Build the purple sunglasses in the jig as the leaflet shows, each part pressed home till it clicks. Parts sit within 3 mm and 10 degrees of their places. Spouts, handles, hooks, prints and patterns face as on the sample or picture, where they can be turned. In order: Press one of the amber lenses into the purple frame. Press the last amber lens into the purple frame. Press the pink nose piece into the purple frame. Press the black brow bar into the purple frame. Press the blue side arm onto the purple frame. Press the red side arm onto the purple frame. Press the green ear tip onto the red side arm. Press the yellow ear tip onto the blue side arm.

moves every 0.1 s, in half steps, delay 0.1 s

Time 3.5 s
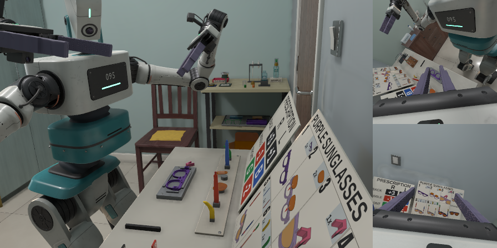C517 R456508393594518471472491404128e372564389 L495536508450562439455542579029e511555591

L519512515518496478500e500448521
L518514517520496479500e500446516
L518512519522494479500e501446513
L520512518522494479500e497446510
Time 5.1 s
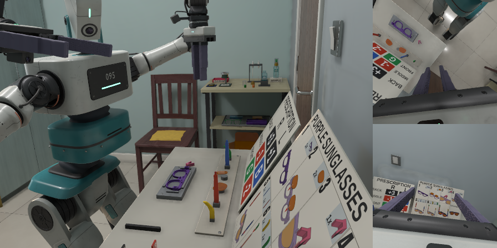C517 R456508393594518471472491404128e372564389 L510545524498600497448502586029e508514592

Re530506496
Re538508496
Re540508497
R500500500500500500460e542506497
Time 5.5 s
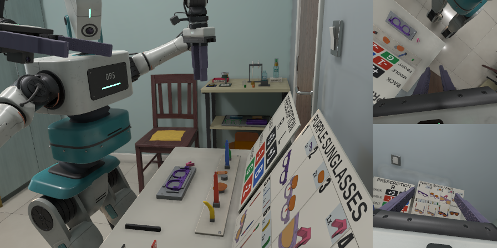C517 R456508393594518471472491404128e377565388 L510546524500600500448500585029e508512591

R511506497499502502460e528502497
R529516493500506506460e505494497
R548528490499512510460
R567538489501518513460
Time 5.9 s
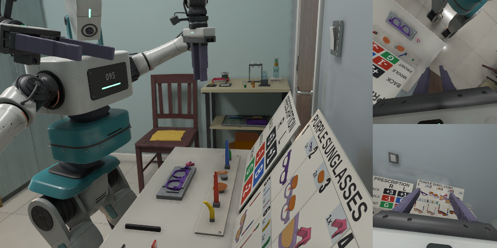C517 R460511392592521468470490405088e383566387 L510546524500600500448500585029e508512591

R566540493501518513462
R552534498501516511500
R539528500502514509500e491438489
R535528501502512509500e540472490
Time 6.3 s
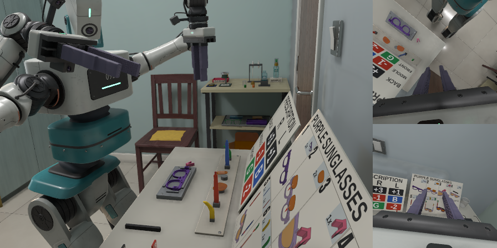C517 R473519391585530456458487410050e375553385 L510546524500600500448500585029e508512592

R543538508505516512500e606500492
R551548518506520516500e633500497
R550550530506522516500e631494507
R540550536506522516500e612484514
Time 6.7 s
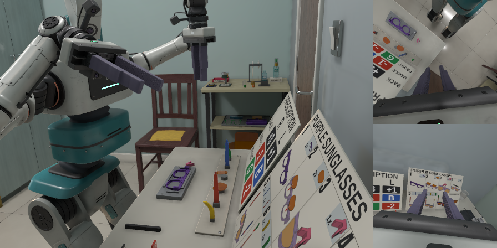C517 R483527393575539447448486416050e394550383 L510546524500600500448500585029e508512591

R531546540508520515500e572452509
R525542538509518513500e536414506 Le500498500
R519542538509518513500e523396508
R519546545511520513500e534394520
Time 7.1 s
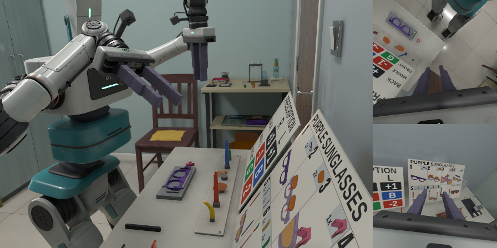C517 R489537402562549439437484424050e411539386 L510546524500600500448500585029e508512591

R519550551513522514500e549404532
R516552556515524512500e559420543
R513552558515524512500e565438551
R515550558516524511500e566456553
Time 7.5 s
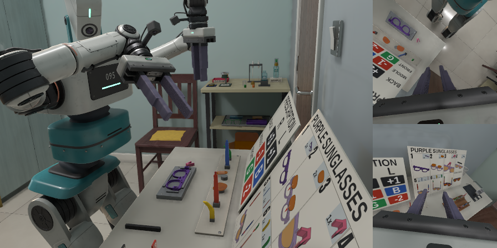C517 R493547413546560434426484435050e421519392 L510546525500600500448500585029e508512591

R517550561516524509500e562464554
R519552561518524509500e557470557
R516544554517520507500e544476550
R510524532510510503500e524488527
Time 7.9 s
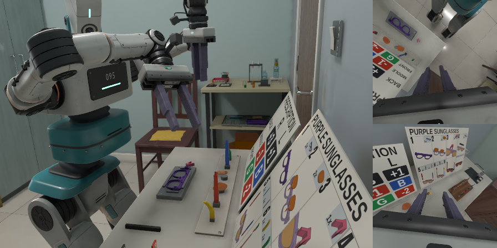C517 R497558426529570435416486448050e435510405 L510546525500600500448500585029e508512591

R502508509e506496508
hold
hold
R510520525508510502500e518492524
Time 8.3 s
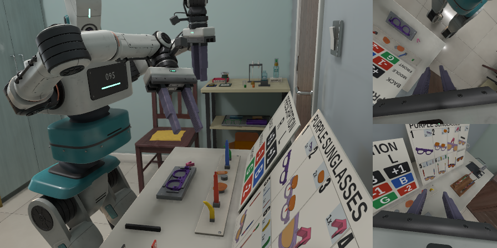C517 R497560428526572436415486450050e438508408 L510546524500600500448500585029e508512591

R520542549515522504500e538482552
R525550559517526505500e541482561
R524548556518526503500e536484560
R524548554518526501500e532488557
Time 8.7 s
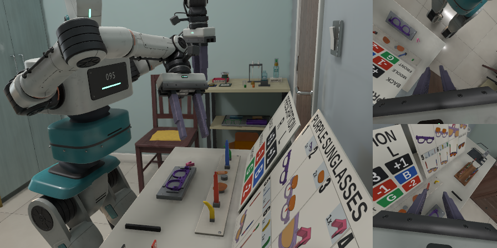C517 R502569438515579441408489462050e445506417 L510546525500600500448500585029e508512591

R529548554521524500500e534504551
R533550555519524497500
R533550553519526497500
R534548551519526497500
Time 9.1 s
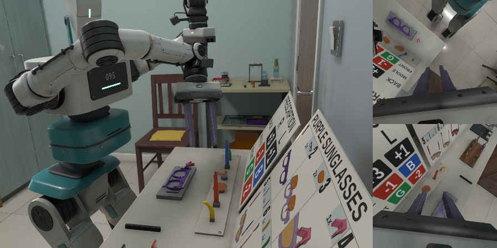C517 R508579450504587450402493480050e453507429 L510546525500600500448500585029e508512591

R534548549520526495500
R537550547519526493500
R538552544517526492500
R534556536517526492500
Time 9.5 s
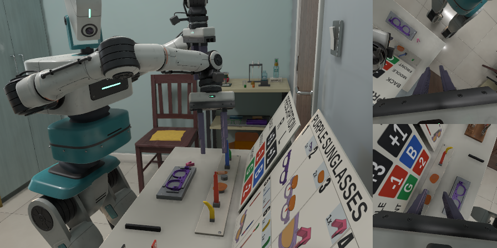C517 R516590460498593463400498499050e459516436 L510546524500600500448500585029e508512591

R528558526515524492500
R517552513510518492500
R510540503508510494500
R504520499
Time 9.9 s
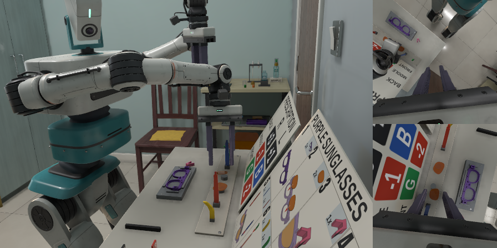C517 R521602465497596472401502515050e463524440 L510546524500600500448500585029e508512591

R500506500
R498500501500500500500
R500500500
hold
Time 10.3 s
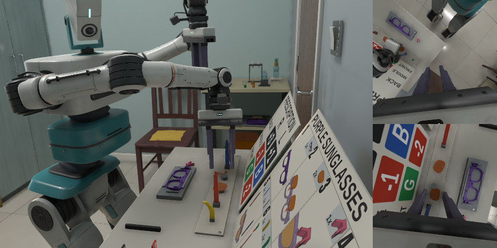C517 R521604465498596474401503516050e463526438 L510546525500600500448500585029e508512592

R500500500
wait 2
R498506499498498501500
R499512498496496501500
R499516498498496501500
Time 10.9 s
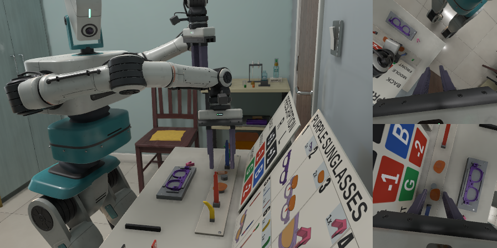C517 R521604465498596473401503516050e463526439 L510546524500600500448500585029e508512592

R499516496498498501500
R499510496
R501504498
hold
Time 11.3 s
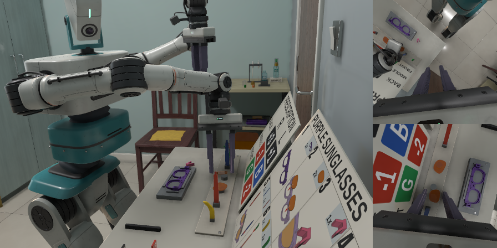C517 R520607464498596471401502514050e463528439 L510546524500600500448500585029e508512591

R500500500500500500481
hold
hold
hold
hold
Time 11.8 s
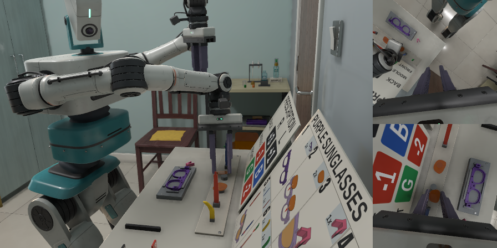C517 R521607464498596471401502514034e463528439 L510546524500600500448500585029e508512592

hold
R500492500502494501500
R500484500502488501500
R500478500502480499500
R500480500502472499500
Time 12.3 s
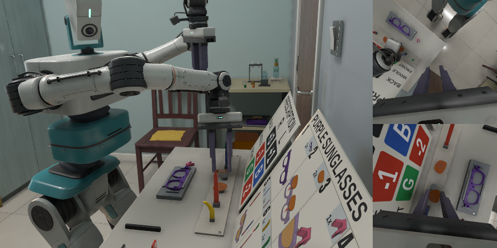C517 R520605464499596472400501510034e463527438 L510546524500600500448500585029e508512592

R498482501504466501500
R495486503504466501500
R491490502504466501500
R489496501504464501500
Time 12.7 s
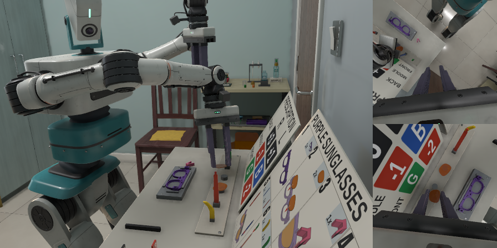C517 R520601464505597474401502486034e460523433 L510546524500600500448500585029e508512592

R489498501502464501500
R489500503502466501500
R488500505503466503500
R487500503503464503500
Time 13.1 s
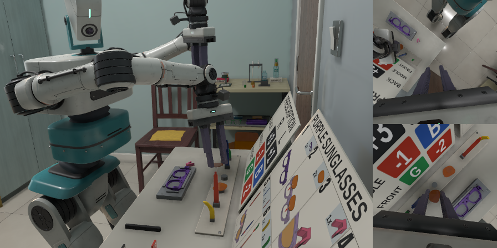C517 R518601465511597479408502460034e457522427 L510546524500600500448500585029e508512592

R487500503503464503500
R487500503503466503500
R487500503503466503500
R486500505503466503500
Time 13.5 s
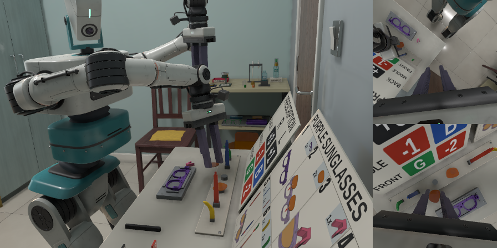C517 R515601465514598484422501437034e455522422 L510546524500600500448500585029e508512592

R486500505501464502500
R487500503501464502500
R487500503503466503500
R485500502503466505500
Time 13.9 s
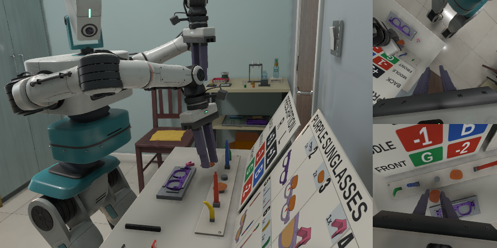C517 R512601466516598490442501419034e452523417 L510546525500600500448500585029e508512592

R484502504501464504500
R484502504501464502500
R485500502501466502500e489496487
R485500502501466504500
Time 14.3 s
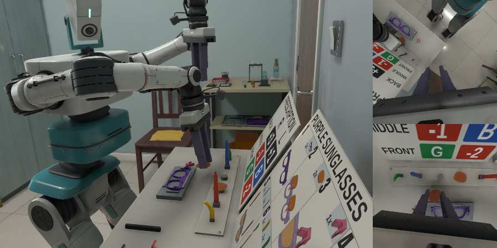C517 R509601467516599495465501406034e449524414 L510546525500600500448500585029e508512592

R485498502501466504500
R484500504501464504500
R485500502499464504500
R485500502499466504500
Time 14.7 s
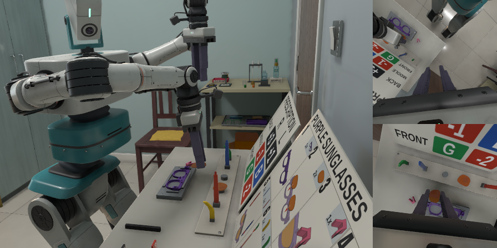C517 R505601468513599500491501400034e448524411 L510546524500600500448500585029e508512592

R485500502499466502500
R485500502501464502500
R485500502501464504500
R485500502499466504500
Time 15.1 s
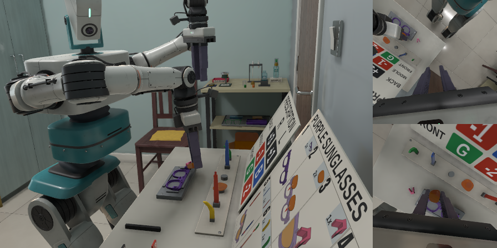C517 R502601468511599503518501402034e446525409 L510546524500600500448500585029e508512592

R485500502497466503500
R484500500497464503500
R484500500499464504500
R483500502499466504500
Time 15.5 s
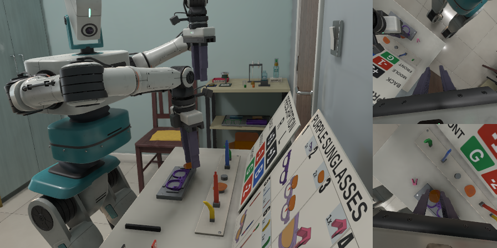C517 R499601468508600504543500410034e446526408 L510546525500600500448500585029e508512592

R485500502499466504500
R485500502498464501500
R485500500498464501500
R485500500497466503500
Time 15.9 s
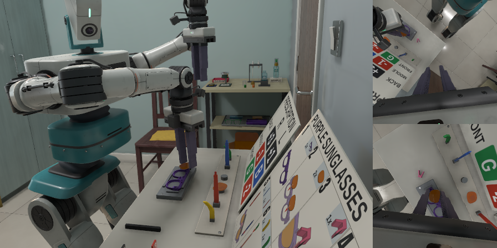C517 R495601469504600504566501425034e445527408 L510546525500600500448500585029e508512592

R485500500497466503500
R485500500498464501500
R485502500498464501500
R488506499498466501500e501498502
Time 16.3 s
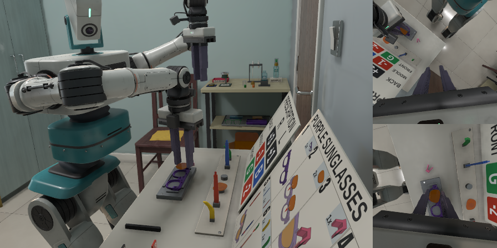C517 R492601469502600503583500445034e445527407 L510546525500600500448500585029e508512592

R490510499498468501500e501498502
R494512500498470501500
R496512501498476501500
R498510499498484499500
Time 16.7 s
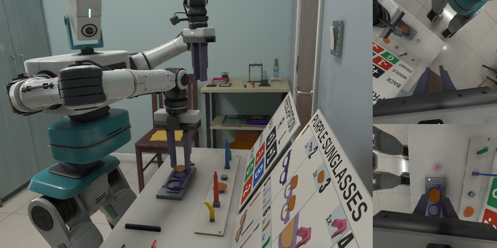C517 R490603469500600501594500467034e445527408 L510546524500600500448500585029e508512592

R500506500
R500502500500498500500
hold
hold
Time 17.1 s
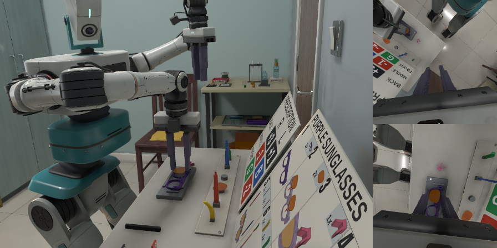C517 R490604469500600500597500475034e446528408 L510546524500600500448500585029e508512592

R500504500500502500500
R500508500
R498510499
R498508499500500500507
R501506498
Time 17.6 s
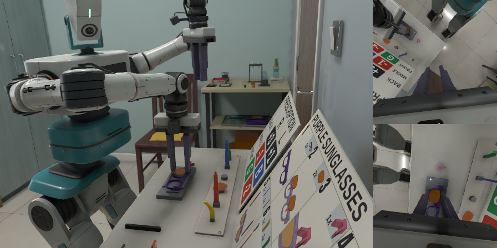C517 R489605469500600500597500474034e446529408 L510546524500600500448500585029e508512592

hold
hold
hold
hold
R500496500
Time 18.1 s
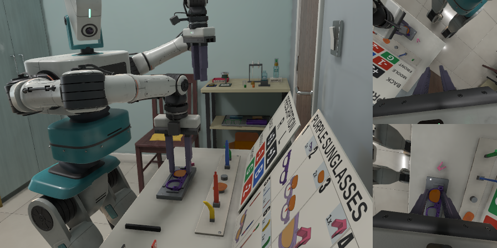C517 R489606468500600500597500474041e446529408 L510546524500600500448500585029e508512592

R500492500500500500460
hold
R500498500
hold
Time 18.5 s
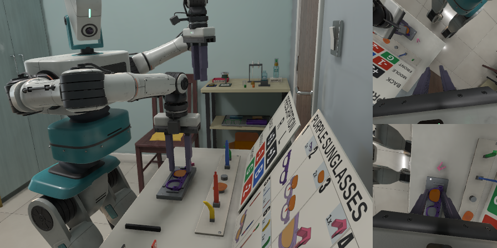C517 R489605468500600501597500474041e445528408 L510546524500600500448500585029e508512592

hold
hold
hold
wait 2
R498504493
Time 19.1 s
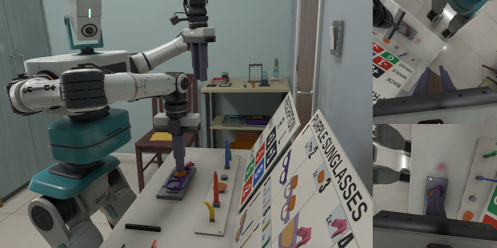C517 R489605468500600501597500474000e445528408 L510546524500600500448500585029e508512592

R495510486
R497518489
R499526496
R499534498
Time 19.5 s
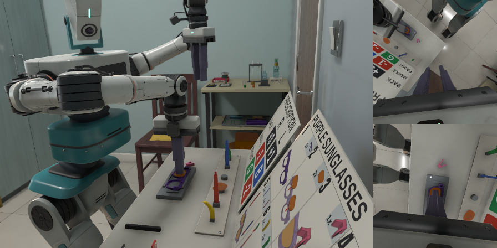C517 R489606467500600501597500474000e444529406 L510546525500600500448500585029e508512592

R499544498
R499544498
hold
hold
R499546498
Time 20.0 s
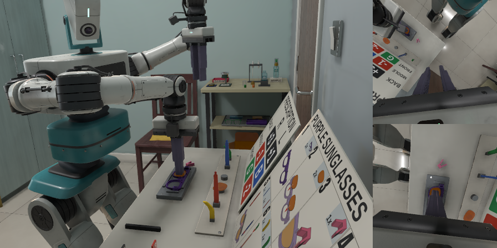C517 R489607467501600500597499474000e444530406 L510546525501600500448500585029e508512592

R501548498
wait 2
R499528498
R501506496
R507478491501504502500
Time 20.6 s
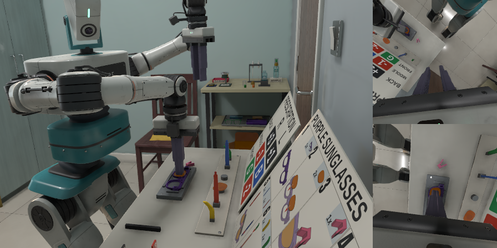C517 R489607467500600500597500474000e445530406 L510546525500600500448500585029e508512592

R519450482500508500500
R544444467501512498500
R568460448500516500540
R581480437500516500540
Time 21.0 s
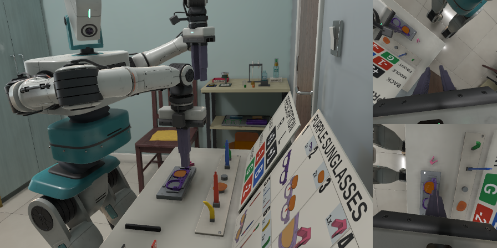C517 R496598461500600501594500467000e444527406 L510546525500600500448500585029e508512591

R584494434498516499540
R579510439498518499540e521506522
R571524447498516499522e522510525
R547532463499510498500
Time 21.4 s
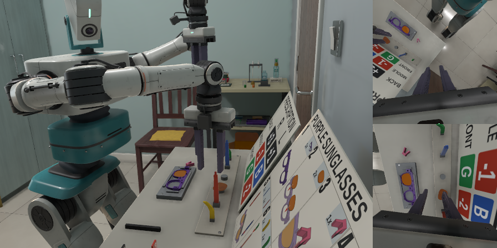C517 R513597447499600501589501455050e447527410 L510546524500600500448500585029e508512591

R524534482499506498500
R510522494
hold
hold
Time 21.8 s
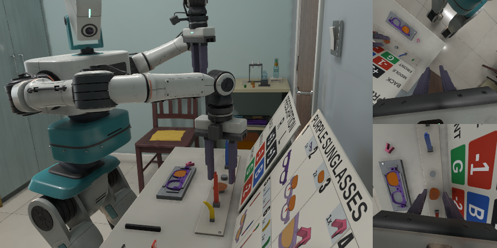C517 R518603444500600500587500452050e450530412 L510546524500600500448500585029e508512591

hold
R500510500
R499518502
R499520502
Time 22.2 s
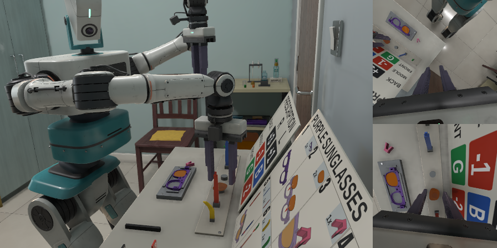C517 R518604444500600500587500452050e450530412 L510546524500600500448500585029e508512591

R500516500
R500510500
hold
hold
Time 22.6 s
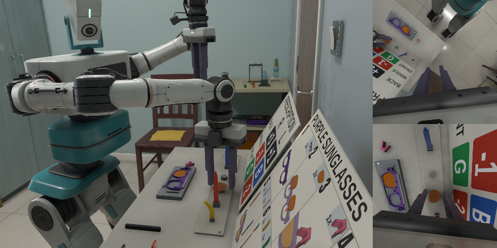C517 R518607444500600500587500452050e450532412 L510546524500600500448500585029e508512592

R500500500500498500482
hold
hold
hold
hold
